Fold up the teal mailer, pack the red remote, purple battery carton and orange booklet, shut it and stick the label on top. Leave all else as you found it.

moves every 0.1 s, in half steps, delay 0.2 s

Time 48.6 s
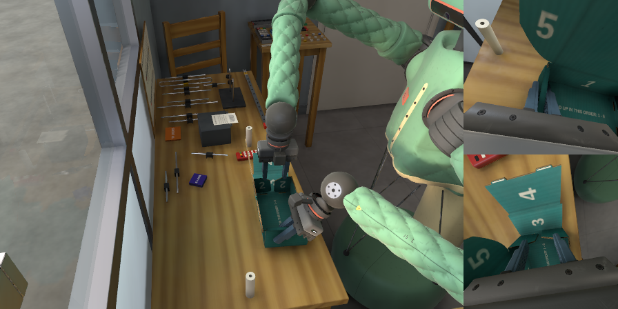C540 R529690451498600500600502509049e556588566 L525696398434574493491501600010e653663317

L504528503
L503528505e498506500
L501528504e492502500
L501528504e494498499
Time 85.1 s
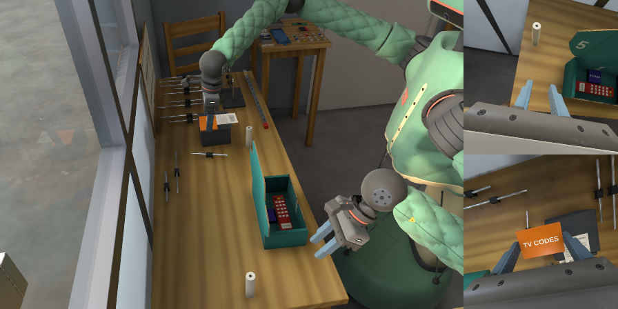C540 R481677504486599499487500599084e556601610 L546679378447584496492500600033e676677320

R603502435e496484467
R602502437500502500500e495484462
R600500438e496484458
R597500434e494486450
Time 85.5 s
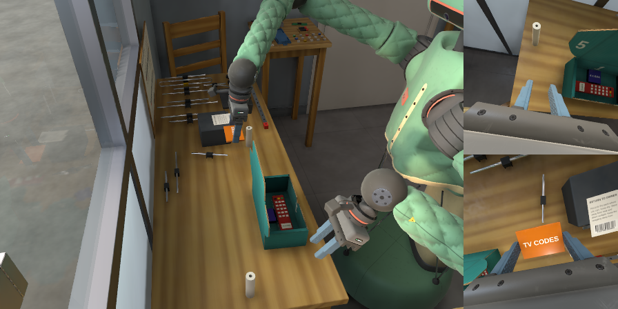C540 R503678489486599499488500599084e557596605 L546679378447584496492500600033e676677320

R594500425e490490439
R580500414e487494422
R564504405e484500407
R545504395e484506395
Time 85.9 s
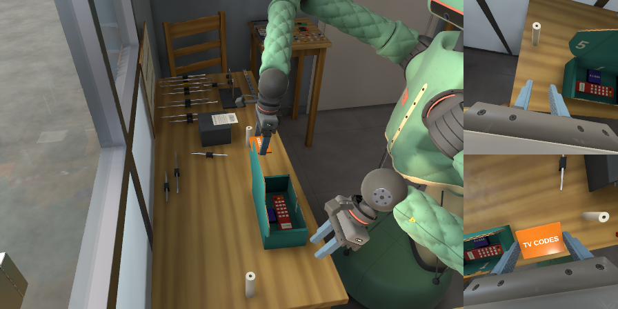C540 R524679470486599499488499599084e556591593 L546679378447584495491500600033e676676320

R533502386e486510385
R525504387e488518384
R521504394e493520391
R521502406e497520402
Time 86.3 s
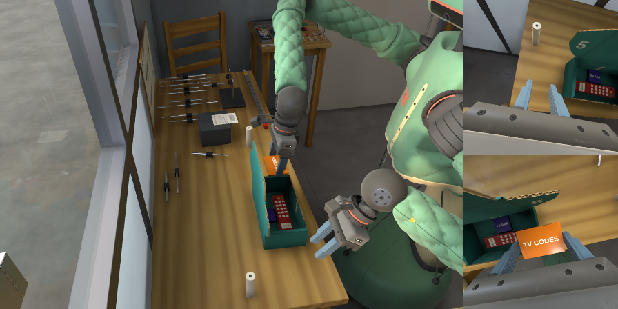C540 R530680448486599499489499599084e554592570 L546679378447584496491500600033e676676320

R518500418e499520412
R515500436e500520429
R511500455e501518445
R507498477e501512465
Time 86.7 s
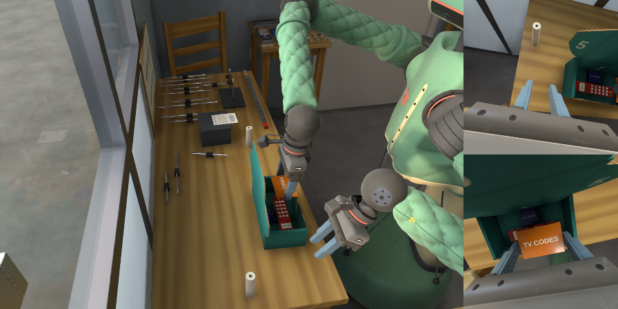C540 R534681429486599499489499599084e554594552 L546679378447584496492500600033e676676320

R503496495
hold
hold
R496518501500502500500
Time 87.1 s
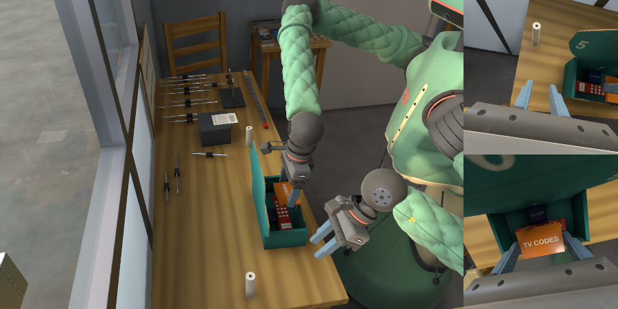C540 R534681426486599499488500599084e555594549 L546679378447584495492500600033e676676320

R492538500
R492550500
R496552501
R500550502
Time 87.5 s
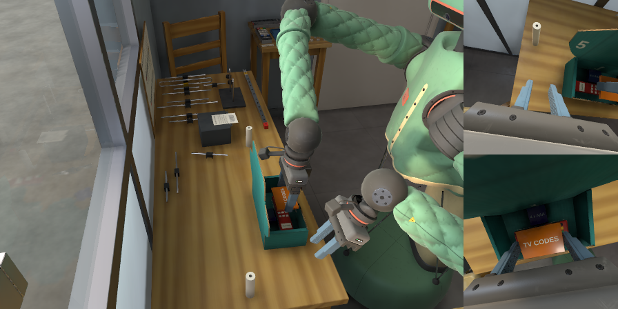C540 R533689426486599499489500599084e553599548 L546679378447584496492500600033e676676320

R502540502
R502530502
R502522502500500500514
R502512500
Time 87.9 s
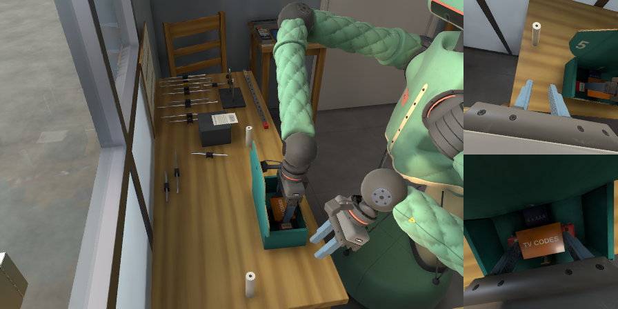C540 R532700426486599499489500599084e551604547 L546679378447584496492500600033e676676320

hold
hold
hold
hold
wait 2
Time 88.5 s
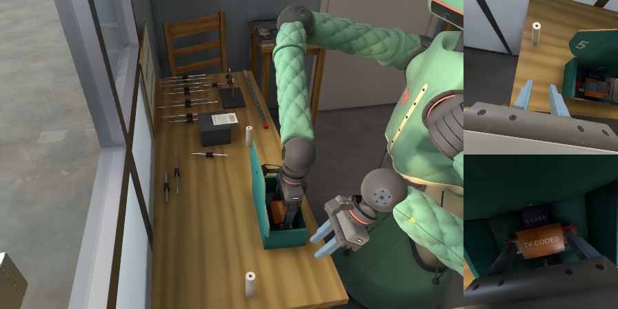C540 R532701426486599499489500599098e551605546 L546679378447584496492500600033e676676320

R507466504
R511432504e510472502
R513404505e515456505
R512398513498500500460e513460517
R498410540484500497460
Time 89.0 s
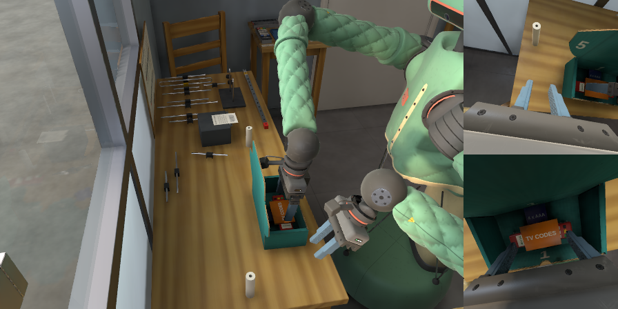C540 R534689426486599499489500599098e553598548 L546679378447584496492500600033e676676320

R482432570471500494460 L500498508500500500508
R473448586465500493460 L497502538500498498500e473490495
R469452594463500493460 L495508568501498494500e445472489
R470454592463498493460 L494512591500498492500e422454484
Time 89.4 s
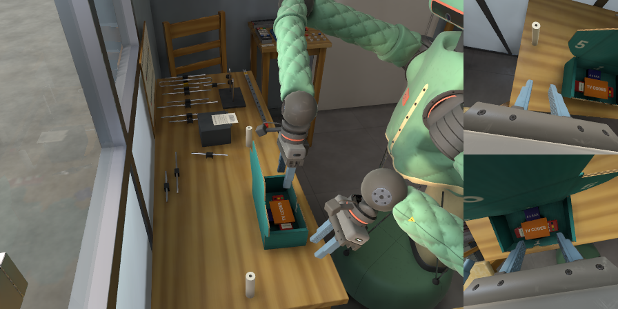C540 R531673439489598481489518598058e552596573 L545679381447585496491500600041e673675320

R467454585464498495460 L491520596500498490500e409444484
R446462569473500495500 L484538568e428454492
R424474544480500496500 L479552533501500496500e460474496
R409490518 L480552508502500498500
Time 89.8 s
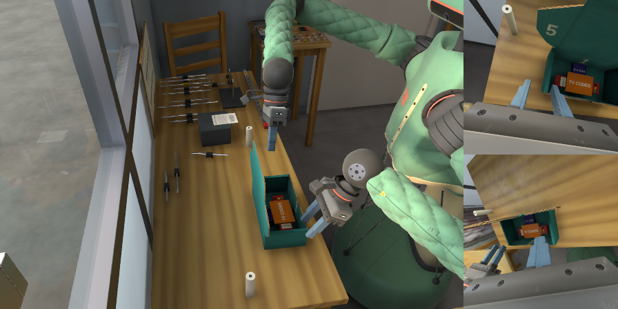C540 R519663458494589455490544589000e552606604 L542687400453588494489501599041e657665317

R412506503 L484538501502500500460
R452534495500500500500e484536476 L494518501
R493556496e489532485 L500502502
R511556498
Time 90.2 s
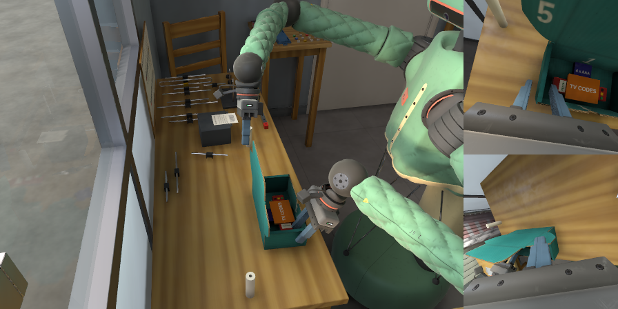C540 R504668459495588453490547588000e550615605 L538695400453588496490499599010e654663317

R511540498
R509522498
hold
hold
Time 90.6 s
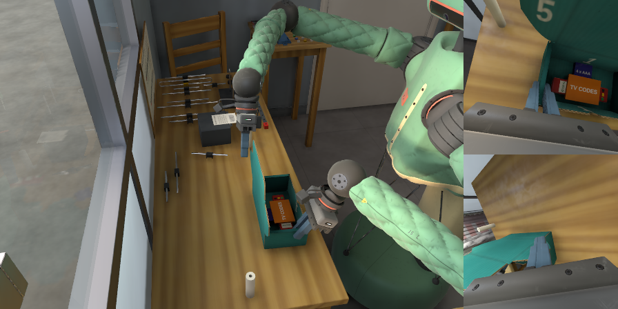C540 R506676458494588452490547588000e549619604 L538694400453588495490500599009e654663317

hold
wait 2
R525498507
R547498511502502502500
R550494506506506513500
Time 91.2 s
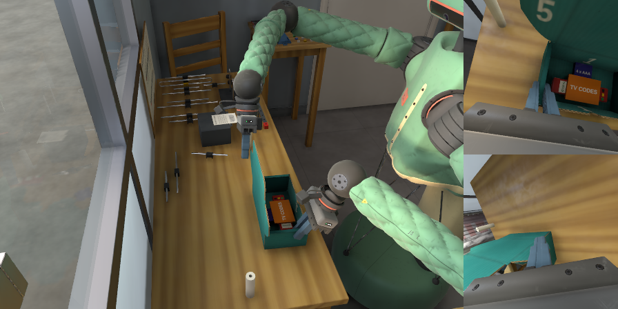C540 R508676459495588453490547588000e550618605 L538694400453588496490500599009e654663317

R546494495510510520500e511434476
R545496480513512525500e512420451
R539496469513510527500 L502496500
R531496459513510529500
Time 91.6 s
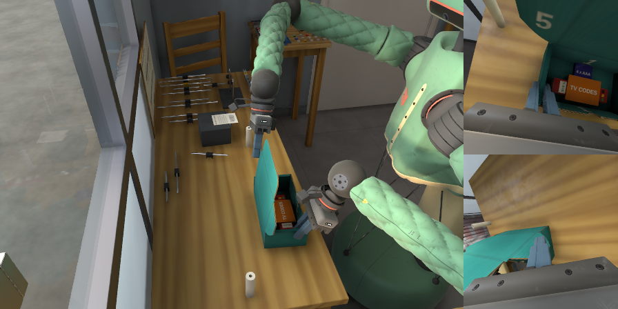C540 R517676458483589458491541591000e553605602 L539694400453588496491500600009e655664317

R517494456513510529500
R504494458513508527500
R494492458511506525500
R487494461507504516500
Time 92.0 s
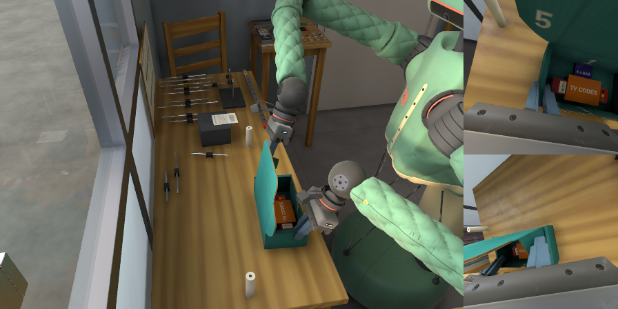C540 R521675449458586471490528596000e555590586 L539694400453588496490499599009e655664317

R480496466
R475500473
R474500478e490518469
R478498487e492514478
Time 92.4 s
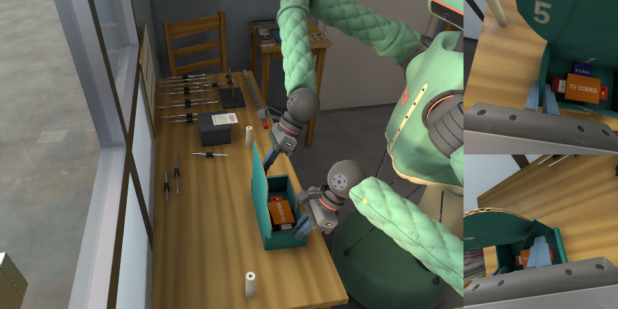C540 R517675442452584474490524597000e555589575 L538694400453588495489500599009e653663317

R487498493e493514484
Re494514489
hold
hold
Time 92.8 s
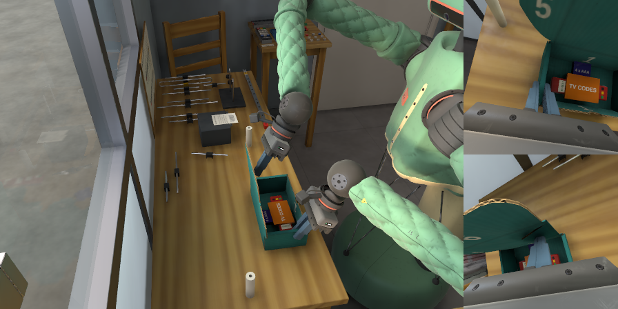C540 R513675439452584474490524597000e555590573 L539694400453588495488500599009e654663317

hold
R527496518500498500500 L502494502500502500519
R553496533504496499500 L502492500
R571504532527496499500
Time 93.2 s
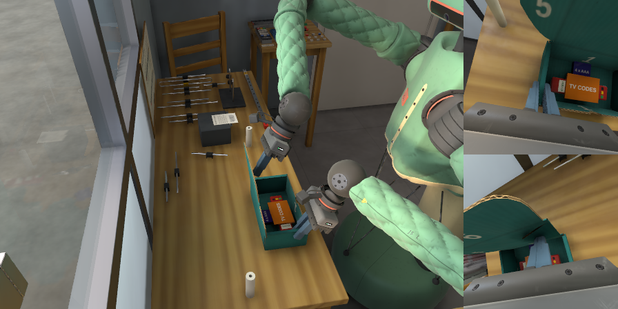C540 R514676439452584474490524597000e555589575 L538694400453588495489499599009e653663317

R580516526547498499540
R579532532537500499500e518466440 L502496498
R562544545514500501500e506490491 L504492499
R529552540e491516502 L515466507500500492500
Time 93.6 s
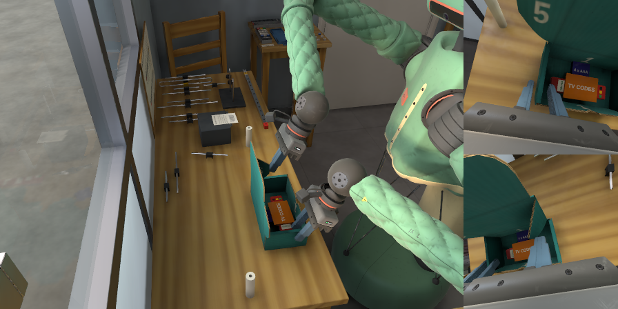C540 R529678446453588491487503599000e560580567 L539694400453588495489499599028e654663317

R500558522 L524438505503500482472
R487550506500500498500 L504424489521504476500
R488536498500500498460 L481414472542506474500e487504502
R495516497 L465410462552506476500
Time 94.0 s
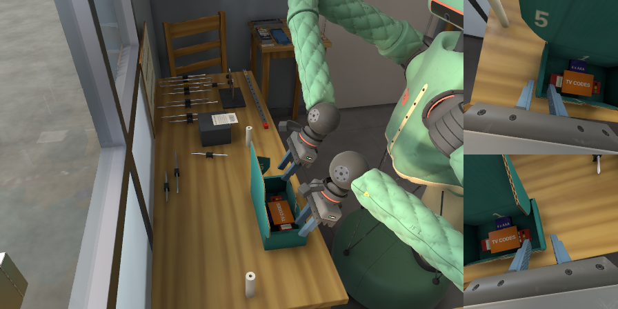C540 R533691453453588494487500599040e557585568 L541685400461592499490497599028e651662316

L453408460556506476500
L436426465544504482500
L416446469531502488500
L405474477516502493500
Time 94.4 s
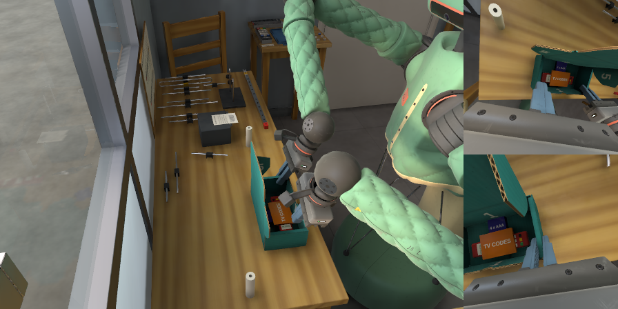C540 R532694452454588494488500599009e557586567 L532666391479591536491462592000e645659317

L409502484
L444536495
R502494500 L489560504
L511560506
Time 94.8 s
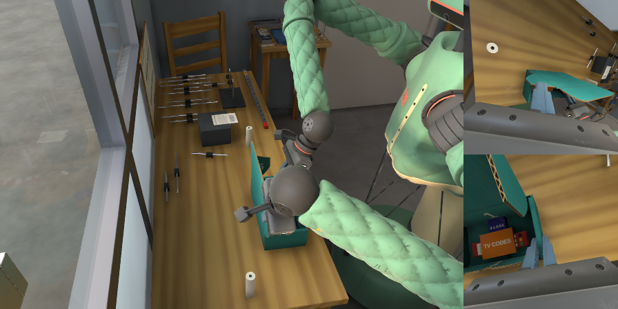C540 R532694452454588494487500599009e557586567 L512663387484588546490452587000e634651318

L511544506e508514500
L505524507
hold
hold
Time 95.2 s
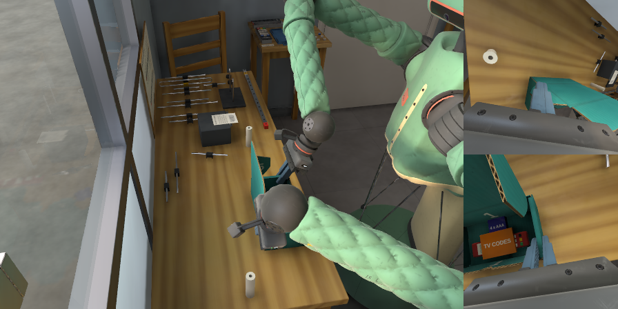C540 R532694452454588494487500599009e557587568 L513676388484588545490453588000e636654317

hold
L504496501
hold
hold
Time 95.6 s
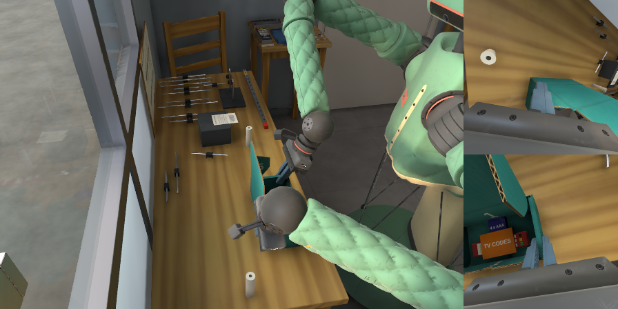C540 R532694452454588494487500599009e557586568 L513676388484588545490453588000e637654317

R504496501
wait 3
L528496503500498502500
L552496504497494504500
L555496509492492511500
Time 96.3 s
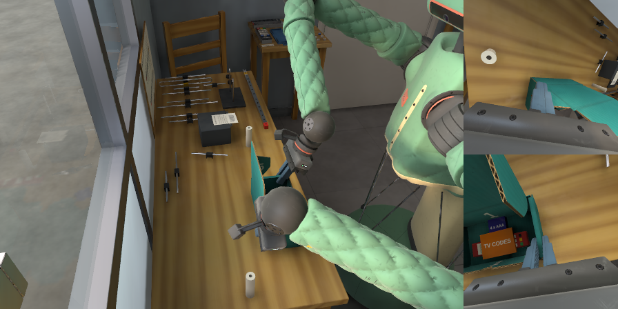C540 R532694452454588494488500599009e557586567 L514676388484588545490453588000e639655317

L545494521486490518500e539528500
L534496533482490521500e529524500
L528496542481490523500e518514502
L517496546481490523500e502504502
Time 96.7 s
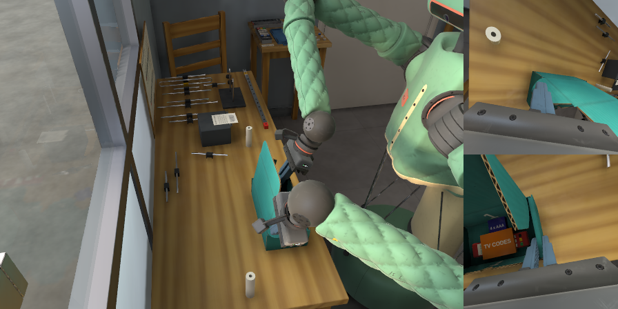C540 R532694452454588494487500599009e557586568 L525676392470589534488460591000e648661317

L505492548481490523500
L493494546481492523500
L484492542484494521500
L478494538489498514500
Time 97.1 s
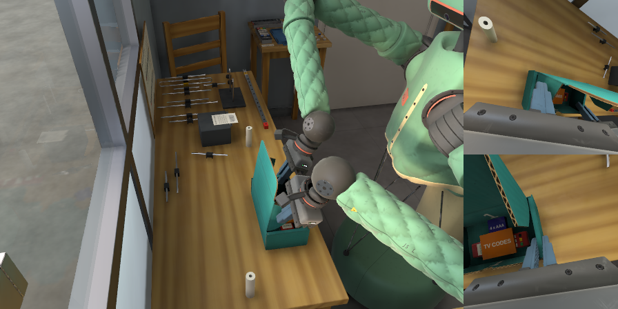C540 R532694452454588494487500599009e557586568 L526675400455587520486471595000e648661317

L473496533
R502496498500498502500 L469498524
L468500516
L478500508
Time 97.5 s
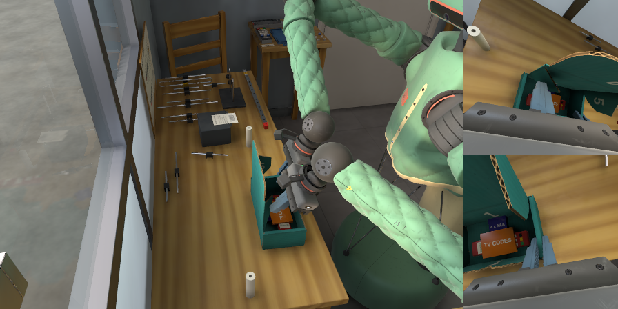C540 R532694452454589495488500599009e557586567 L521675407447584513487476596000e640655317

L487498506
L493498503
hold
hold
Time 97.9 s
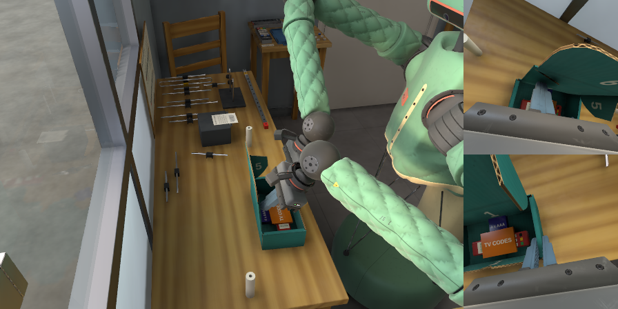C540 R532694452453588495489500599009e557586567 L516676408447584514487476596000e636653317

hold
L530494492500502500500
R504496503500498500519 L560494483496504499500
R504492501 L575500490475502493500e521514498
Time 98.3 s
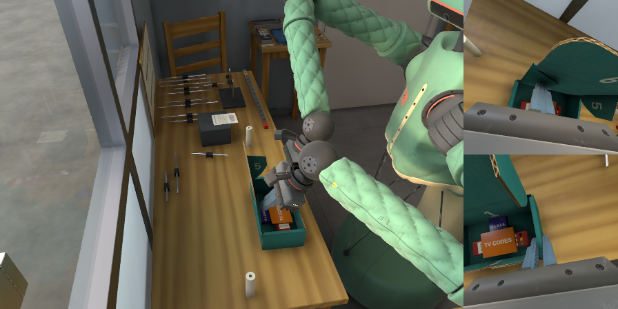C540 R532694452453588494488500599009e557586567 L518676407448584514488476596000e639654317

R502490500 L574500509456504487540e471486502
R500494502 L553478529458524484540
L533454537470544478540
L521436539476554475540
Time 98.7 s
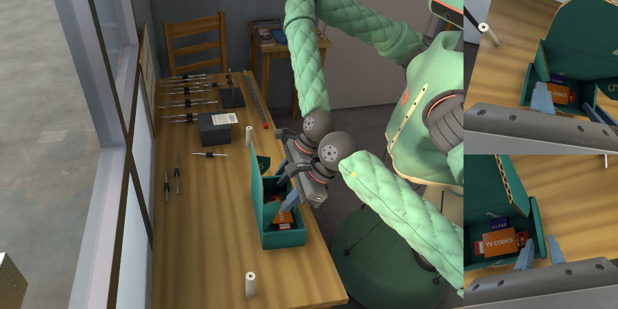C540 R532693452454588494488500599028e557586567 L533674408455589498495500600010e637653317

R506490501500500500507 L515428538479558473537
R518460510496504499500 L500426533481558474500
R529430518489512494500 L483424525482558476500
R520438524477526481500 L456426514485556481500
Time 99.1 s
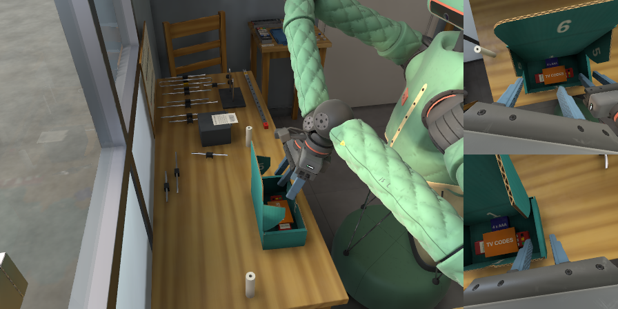C540 R533690452454589494489501599035e558584569 L535660415472596498538513592068e622642320

R503464527465540471500e484538580 L433432501491552484500e435446528
R490478529458548465500e482554592 L420438494493550484500
R486480530458548465535 L420444490493546486500
R487482524458548465500 L427464490496532491500
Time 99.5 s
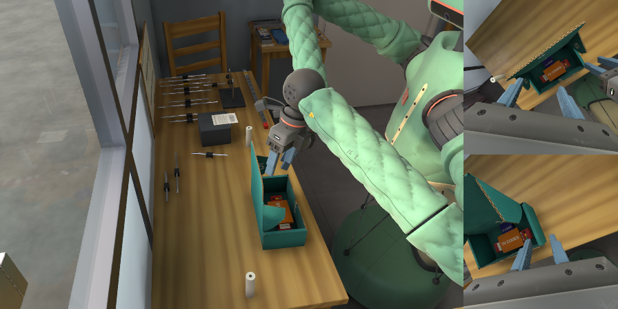C540 R535681458468593483518524596035e557588587 L521646416485599499573512568068e607630326

R487488516462548466500 L436488491496516497500
R489496506469550461500 L449504492498506500500
R490502500476550456500 L462508495
R487506495477550453500e482566521 L480506496
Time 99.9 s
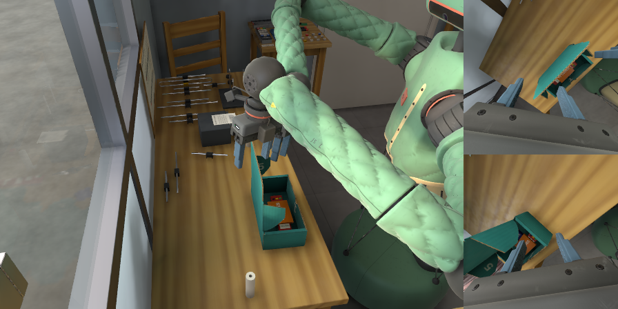C540 R531679461484592465559537572070e554601603 L506642414490599499583509554068e598625331

R487510493476550455500
R487510491476550455500
R488510489478548457500
R488510487481540462500 L502496502
